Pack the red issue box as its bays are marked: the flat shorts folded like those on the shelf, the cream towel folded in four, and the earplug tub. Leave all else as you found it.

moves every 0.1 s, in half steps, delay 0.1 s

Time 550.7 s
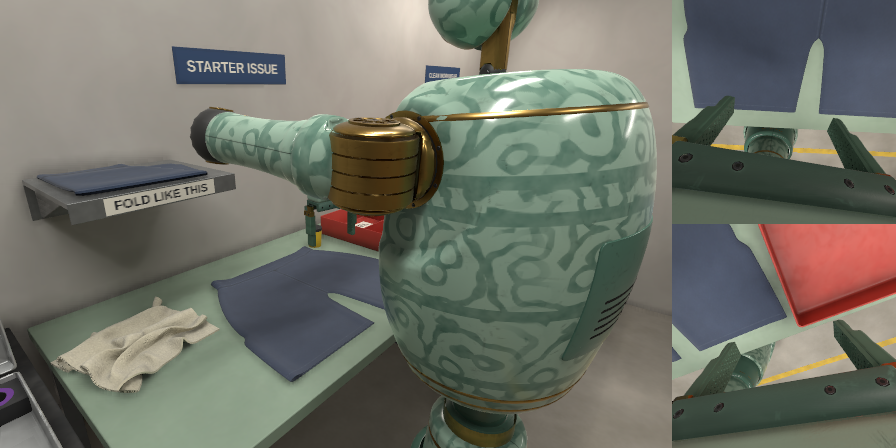C519 R573586537500600499577500564110e641534511 L496584472500600500577500563110e451516417

hold
R501492503502504501500 L496494494500498500500
R506482507504512501500 L485484488502494501500
R510470512506518500500 L473474479501488503500
R513460518508524501500 L467466473501486503500
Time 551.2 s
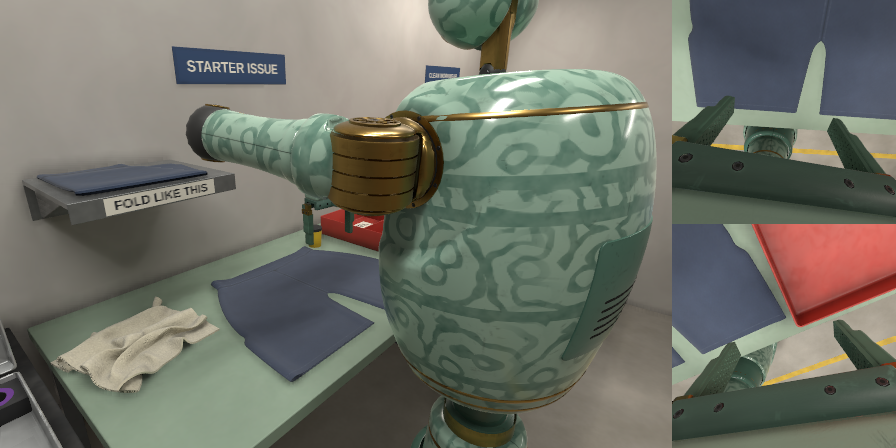C519 R575583539500600502581499558110e642533511 L493581470499600501574500567110e449514414

R512454519508528501500 L464464472501484503500
R515454518508528503500 L462462471501484503500
R514456520510528502500 L462462471500484504500
R514456520510528502500 L462462471500484504500
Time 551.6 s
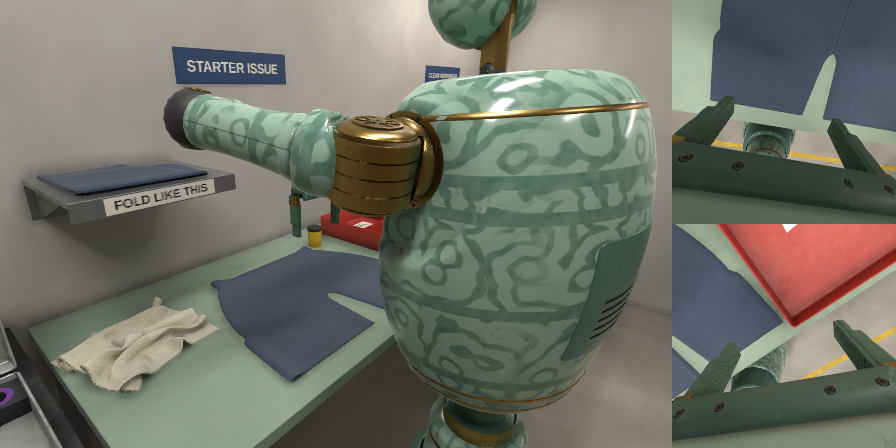C519 R577574542499600507590497542110e643530511 L486574465497600502567500574110e445508408

R515456518508528501500 L464462472501484503500
R516454519508528501500 L462462471501482503500
R516454521508528501500 L462462471500482504500
R514456520510528502500 L462462471500484504500
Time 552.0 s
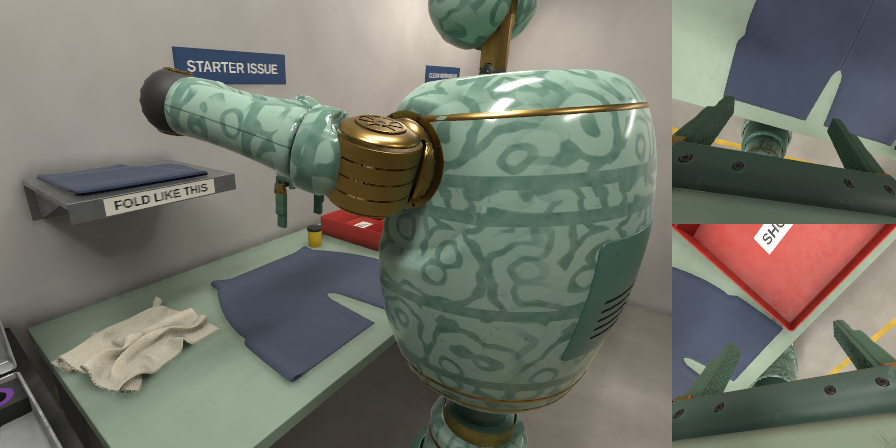C519 R581564547501599515598496520110e645525510 L477565458494600503556501583110e441500397

R515456518510528502500 L464462472501484503500
R516454519508526501500 L464464470501484503500
R516454519508526501500 L462462471502484505500
R514456520510528502500 L462462471500484504500
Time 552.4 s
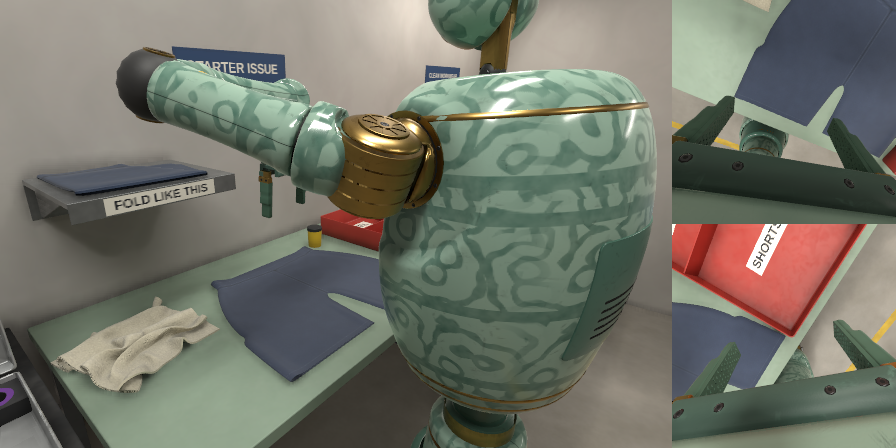C519 R584554551504598521600496500110e644522511 L469557452491600504546501589110e439495387

R514456520510528502500 L462462471501484503500e494488457
R515456518508528501500 L462462471501484503500
R515454518508528501500 L462462471501482503500
R516454519510528502500 L462462471500482504500
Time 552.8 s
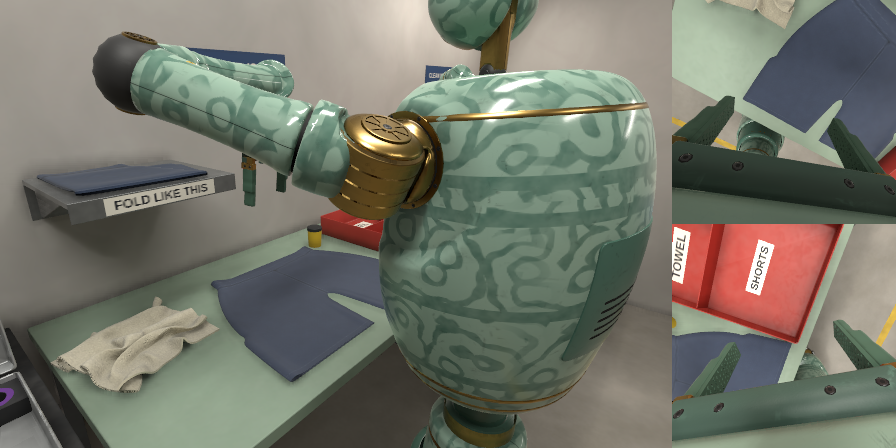C519 R586546555507597525598498481110e643520511 L462550447489599504536500593110e439493380

R515462516508524501500 L469468474500486504500
R510472512506518500500 L477476481501490503500
R505482508504510501500 L487486489
R501492503 L495494496
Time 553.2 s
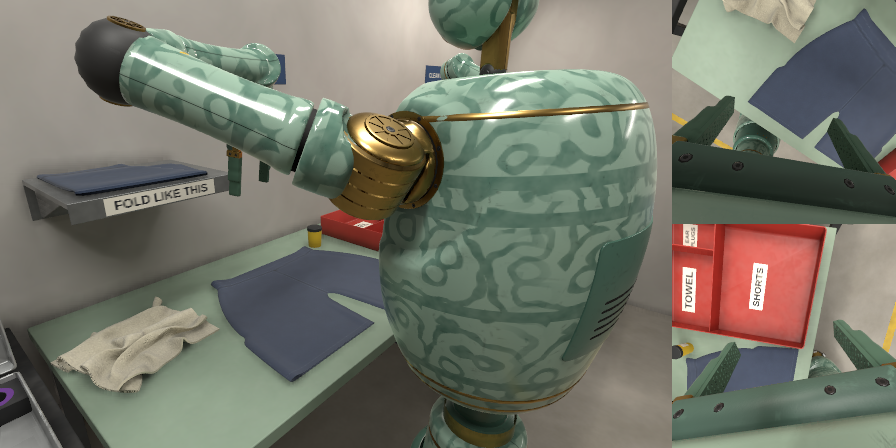C519 R589539559511595529594500466110e642517512 L456544442487599504527500596110e439490372

hold
hold
R499500497 L498498499
R492502488498494499500 L494494500501502503500
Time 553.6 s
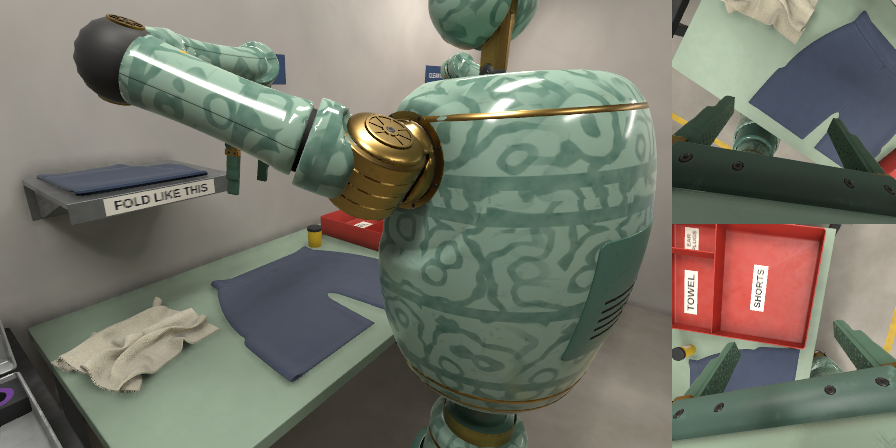C519 R589538559511595529594500465110e642516512 L455544442487599504527500596110e439490372

R480504480496486499500e500492500 L489488502502504505500
R469506469496478499500e497490501 L483482505504506508500
R463506463496472499500 L479480505504508508500
R460508459494470498500 L479480505504508508500
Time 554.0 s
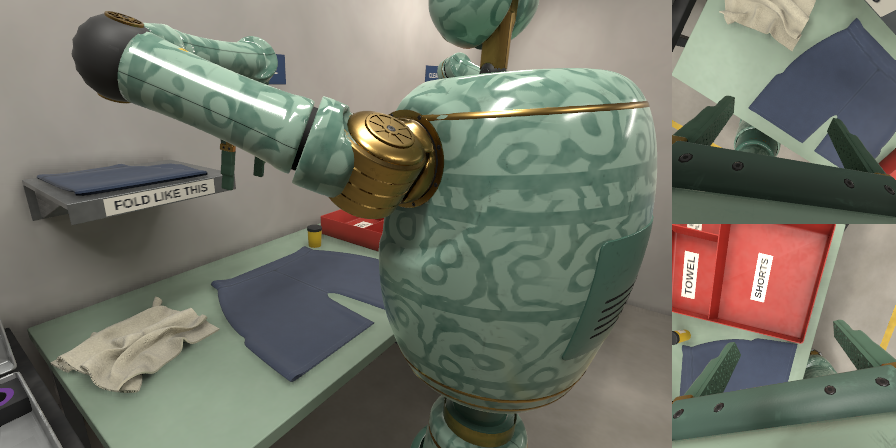C519 R583540553508596528598498479110e641515512 L452541443482598506531499595110e439489371

R457508461494470500500 L478478507505508508500
R458508459494470500500 L478476507505508508500
R460508459494472498500 L477476504503508510500
R460508459494472498500 L477478504503508510500
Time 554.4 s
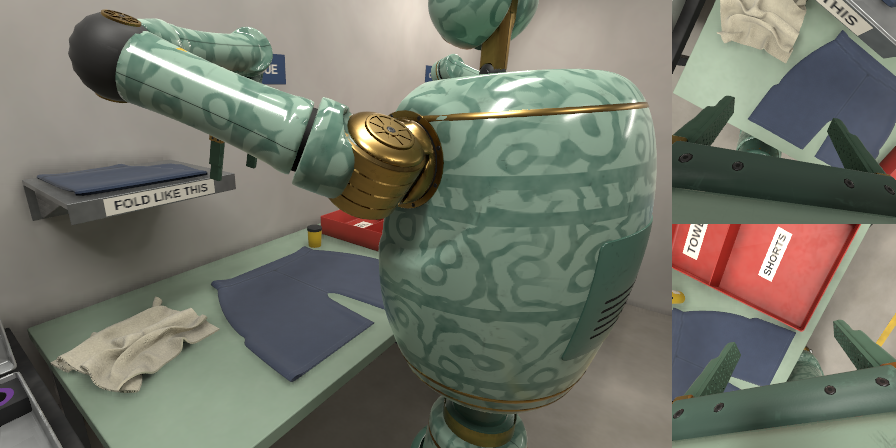C519 R575541545503597526600497499110e639516514 L448536444478597510536498593110e439489370

R460508459492470499500 L478478507505508508500
R460508459492470499500 L478478507505508508500
R458508459494472500500 L479476505505508510500
R460508459494472498500 L479476505503508510500
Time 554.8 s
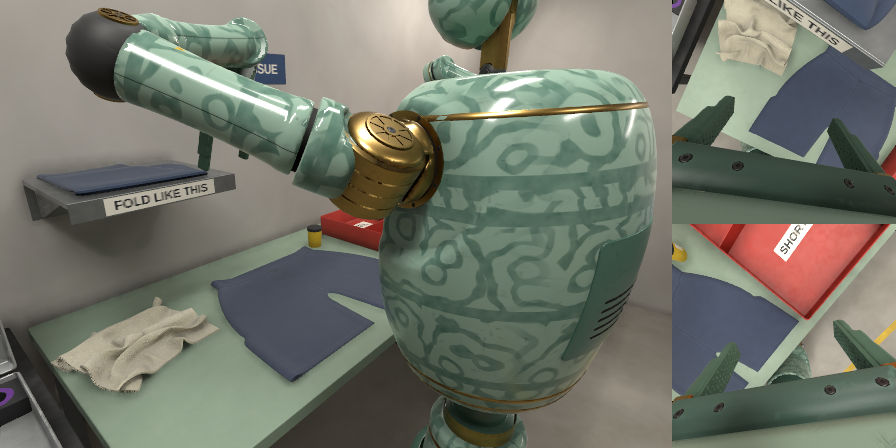C519 R566543537499598521598496520110e634516516 L443532445472595515542498591110e439489369

R460508459494470498500 L478478507504510508500
R460508459494470500500 L478478507505510508500
R460508458494472500500e466514511 L479478505505508508500
R460508458494472500500e464512510 L479476505503508510500
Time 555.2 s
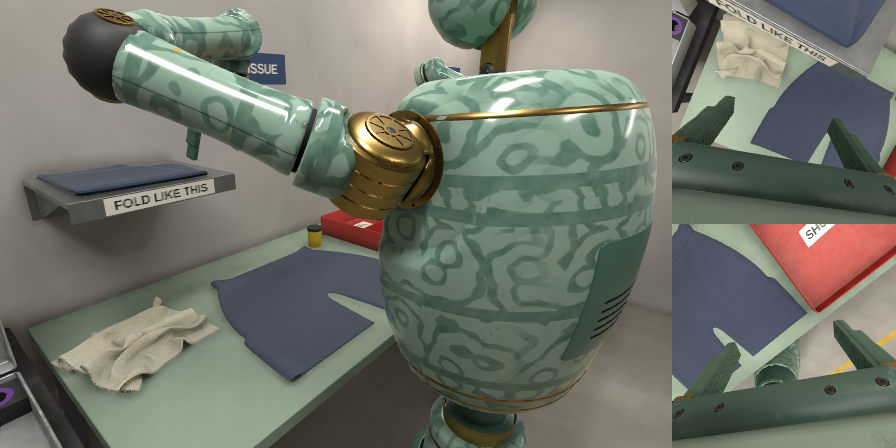C519 R557545527496599516590497543110e626517519 L438527447467592520549498587110e439489367

R460508459494470500500e467508509 L478478507503508510500
R460508459494470498500e465500508 L478478507505508508500
R460508458494472498500e463498508 L479478505505508508500
R460506458494472500500e466500506 L477476504505508510500
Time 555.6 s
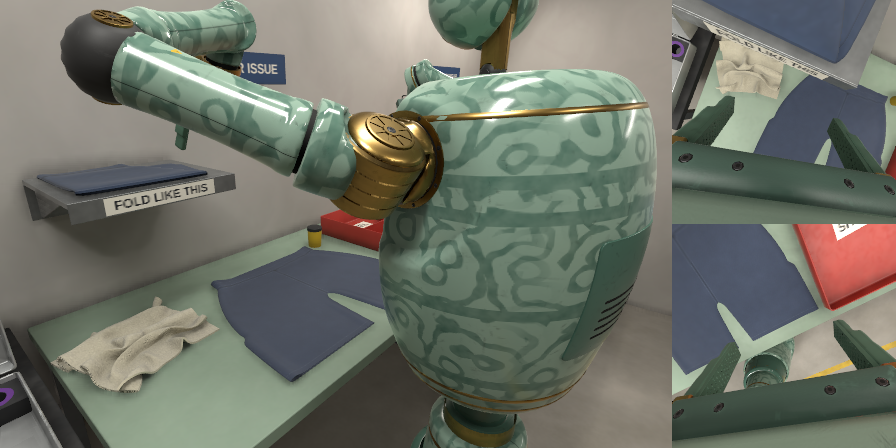C519 R548547519494599511579498562110e619518520 L433522448463589525554499584110e439490366

R463506461494472500500e464508506 L479478505503508510500
R471506470496476499500e466506505 L485482505504506508500
R479504477496484499500 L490486505502504505500
R490502488497492501500
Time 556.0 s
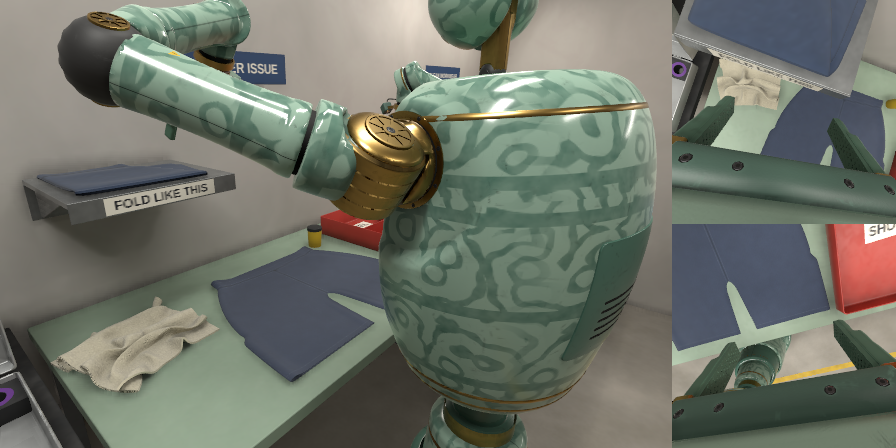C519 R541549512494600506567499574110e612518521 L429518449459587528558500582110e438490366

L498496499
hold
hold
R513504499500494500500 L506504489499508497500
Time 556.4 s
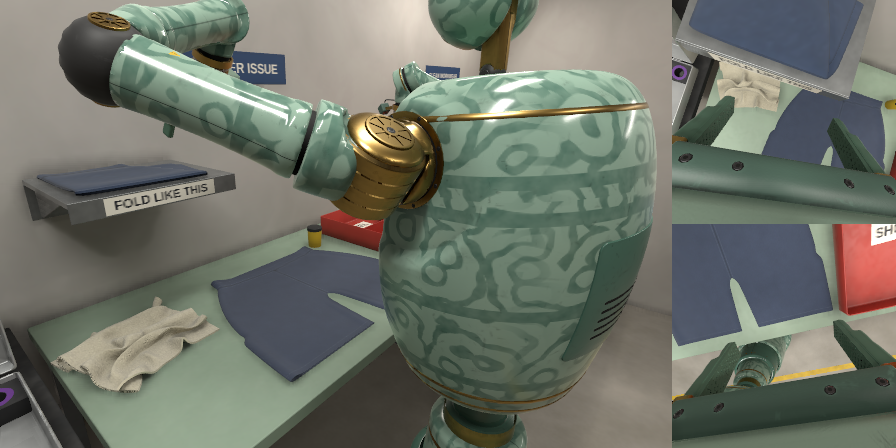C519 R541549512493600506566500575110e612519521 L429518450459587529558500582110e438490366

R529510498501488498500 L514508480495516496500
R544514495500482500500 L521510472494522493500
R553516494500476500500 L525510467492526493500
R557520496500474500500 L527512463490530492500
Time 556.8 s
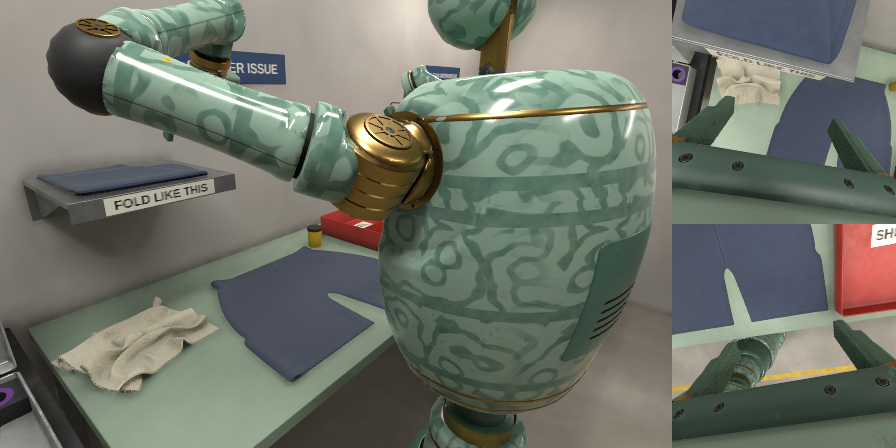C519 R548551511492600505558500581110e617521521 L432520445466589530568501574110e438492362

R555520495501474498500 L525514462488530491500
R557520496501476498500 L523514462488528491500
R557518496500476500500 L523512462490528492500
R557520496500474500500 L525514462490528492500
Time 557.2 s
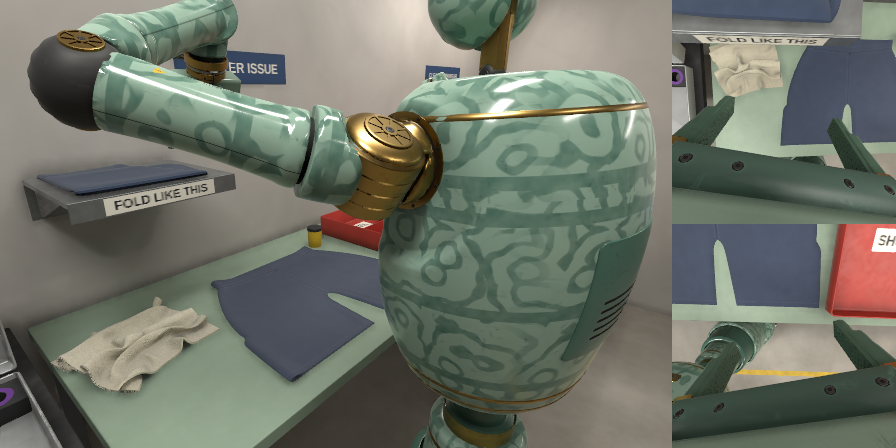C519 R559556510492600504542500591110e630525517 L437523437477593530582502557110e437496355

R557520496501474498500 L524516464488528491500
R555518495501476498500 L521520467488528491500
R555518495501476498500 L517522470490528492500
R557520496501474498500 L516524470491530495500
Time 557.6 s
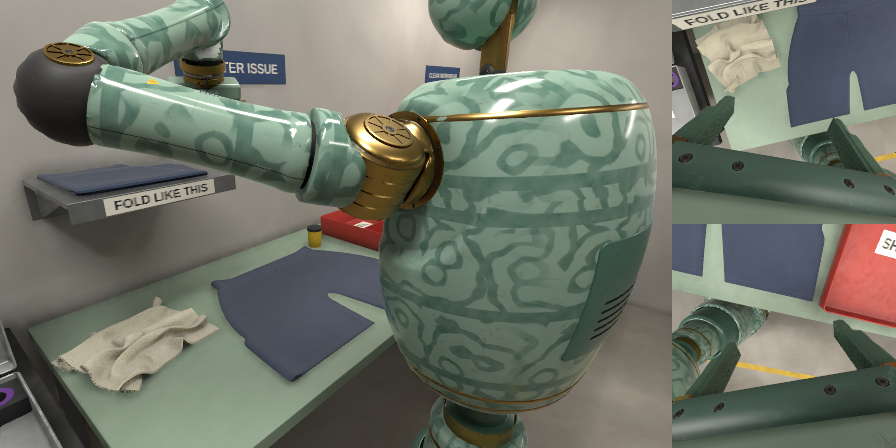C519 R573560509491600502522500598110e647525509 L442527429489596526593500536110e437500349

R559520496500474500500 L516526470490530498500
R557518496500476500500 L512528473491530501500
R557518496501474498500 L511532476491530501500
R555520495501474498500 L508534477491530501500
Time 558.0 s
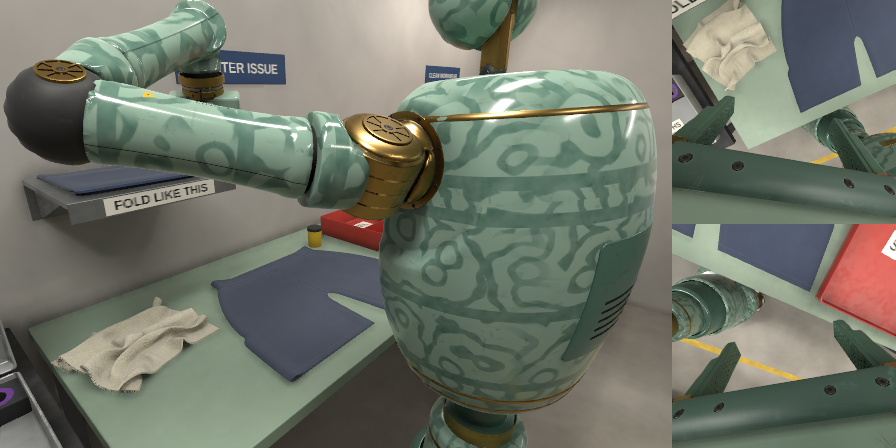C519 R585565508491600501503499600110e661518497 L445533423495598521599502514110e437504345

R557520496498474499500 L508536477491530501500
R557518496498476499500e539448440 L508534479493530502500
R557518496500474500500 L508536479493530502500
R557520496501474498500 L506538479493530502500
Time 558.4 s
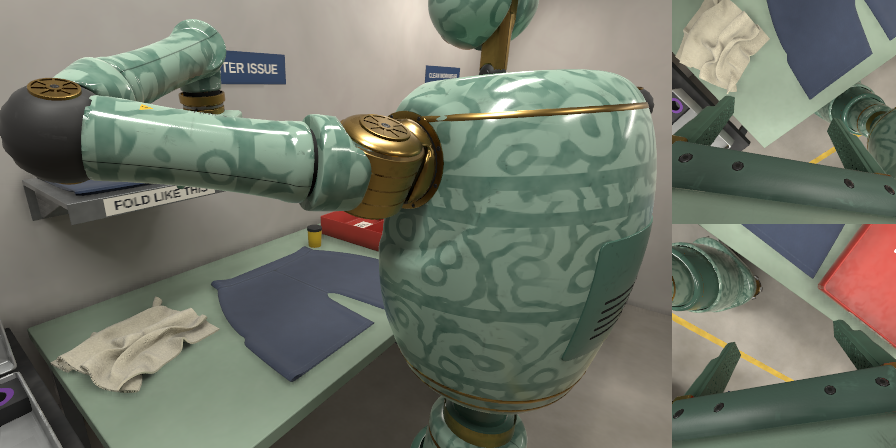C519 R595569507491600498487500599110e668510488 L446540419497599517600504494110e437507343

R557520496501474498500 L506538479491530501500
R555518495500476500500 L508536479491530501500
R557518496500476500500 L507536481493530502500
R558518494500474500500 L506536479493528502500
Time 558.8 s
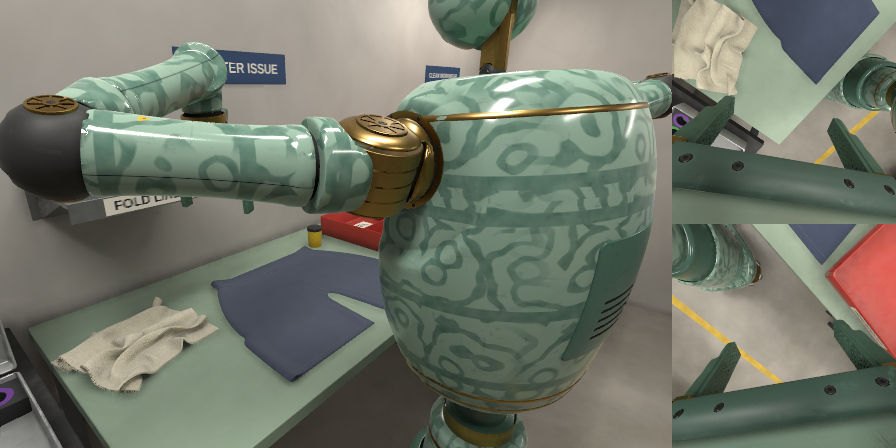C519 R609573506491600497466500594110e675502473 L447549415500599511595504469110e438512339

R558518494501474498500 L506536479493530502500
R557520496501474498500e514500456 L506536479493530502500
R557520496501474498500e514506456 L506538479491530501500
R557518496500476500500 L505536481491530501500
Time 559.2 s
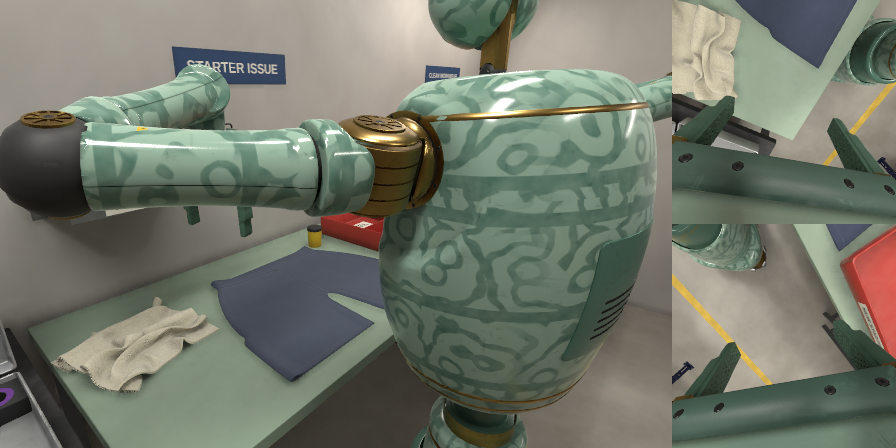C519 R619577505492600496451500587110e677501465 L448556411500600506587503451110e438514338

R555518495498476499500 L505534481493528502500
R544514497499480497500 L504528484496522500500
R531510497501486498500 L504520489496516500500
L502508494497508501500
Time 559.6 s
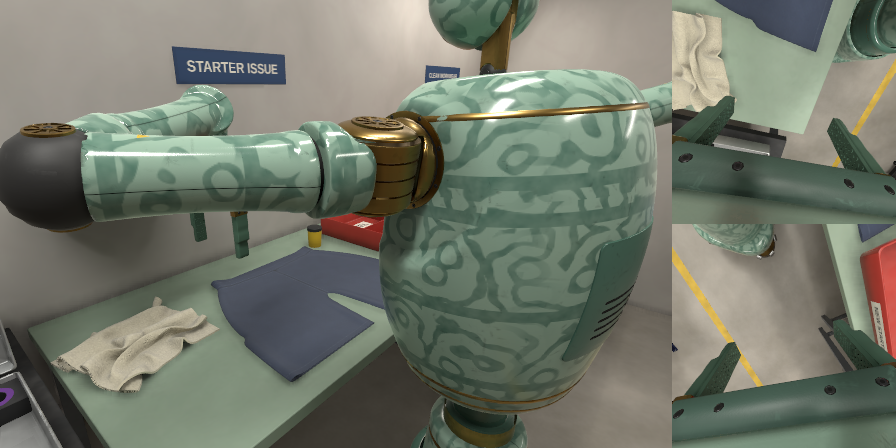C519 R629581504493600494438500578110e679502457 L449563407500600501576500435110e439516336

R504502500 L501502498
hold
hold
hold
B500498505
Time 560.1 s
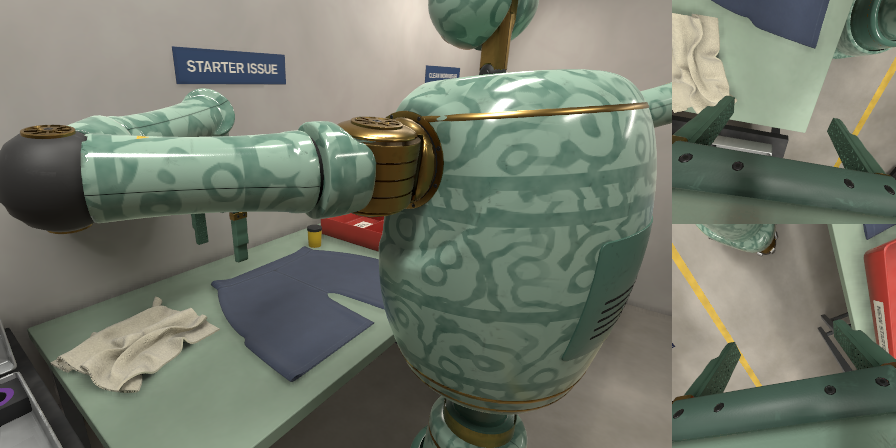C519 R631581504493600495436500577110e680502456 L449564407500600500575500434110e439517336

B500493515
B501488526
B501484536
B501479546
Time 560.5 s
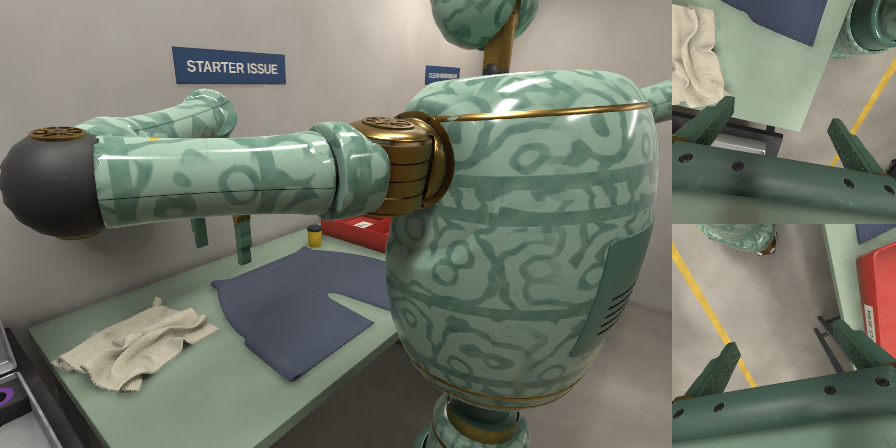C519 R626581511494600494431500573110e678502467 L452564401500600500579500439110e447517330

B502475555
B502472563
B502469570
B503466575
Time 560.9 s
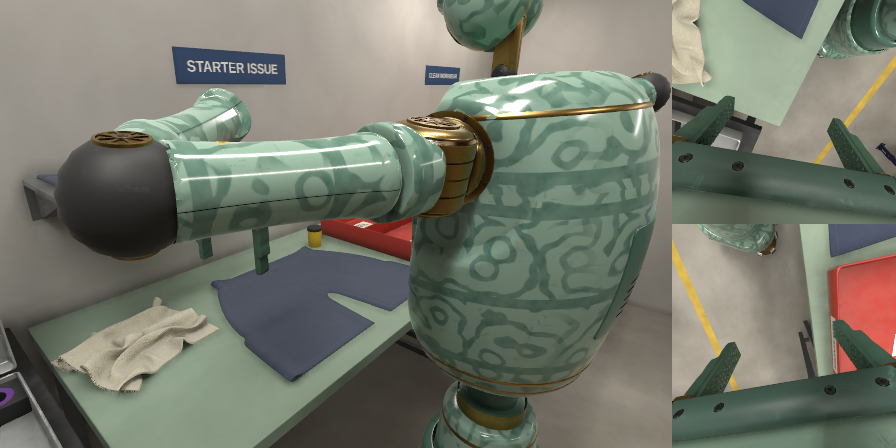C519 R615581526495600493421500561110e674502486 L460564391500600500588500452110e462517321

B504465577
B504464580
B503464582
B503464581
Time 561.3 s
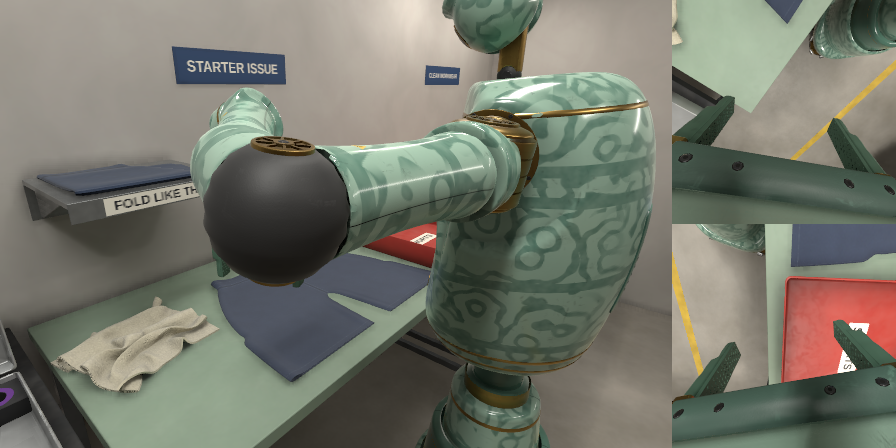C519 R590581547497600492408500539110e656502527 L476564376500600500597500477110e500517309

B503465579
B503467573
B503469568
B502472562
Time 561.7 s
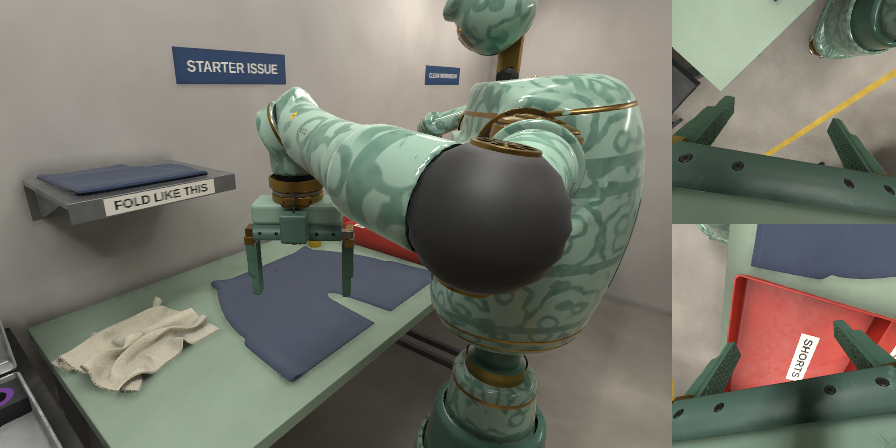C519 R566581559499600491402500517110e634502555 L492564368500600500600500499110e530517307

B502476553
B501480544
B501484535
B501489525
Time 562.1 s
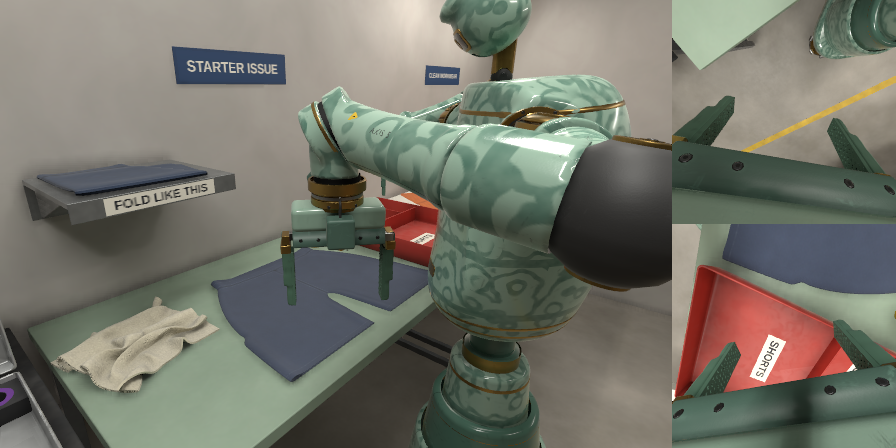C519 R551581564500600491400500505110e621502566 L502564364500600500599500511110e545517309

B500494513
hold
hold
hold
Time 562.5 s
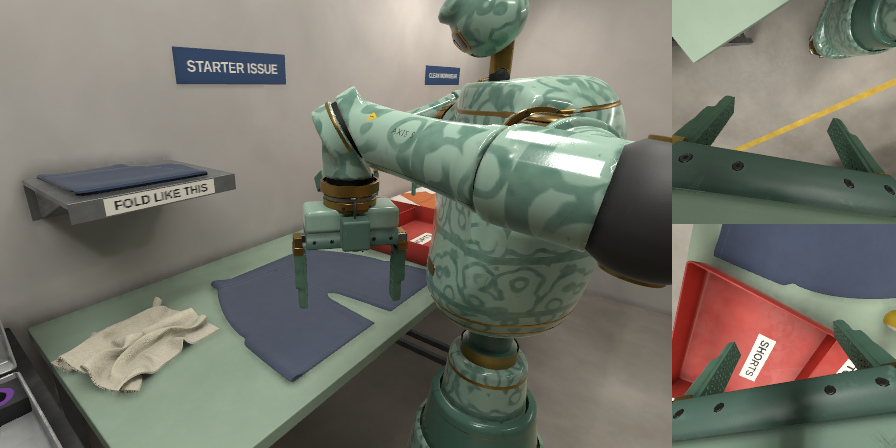C519 R547581565500600491400500501110e616502571 L505564363500600500599500515110e552517310

hold
hold
hold
hold
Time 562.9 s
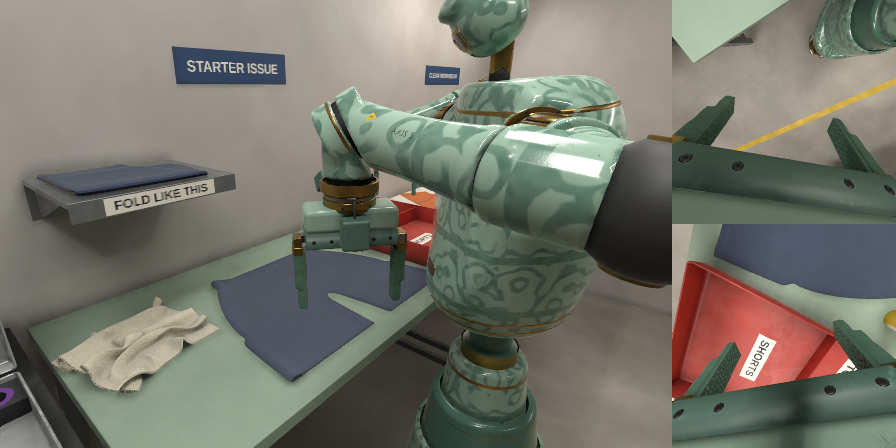C519 R547581565500600491400500501110e616502571 L505564364500600500599500515110e552517310

L500500500
R500498500 L500504500
Re504506495 L500510500e498518499
Re505510491 L500516500e496528499
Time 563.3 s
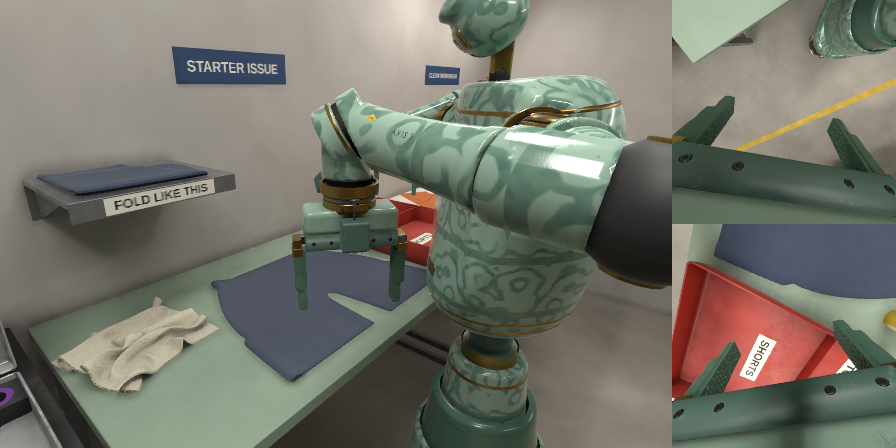C519 R547581565500600491400500501110e616502571 L504565364500600500599500514110e552518310

Re506514489 L500522500e496532499
Re506512489 L500526500e496532499
R502498501e505516487 L500532500e496536499
Re506518485 L500534500e496540499
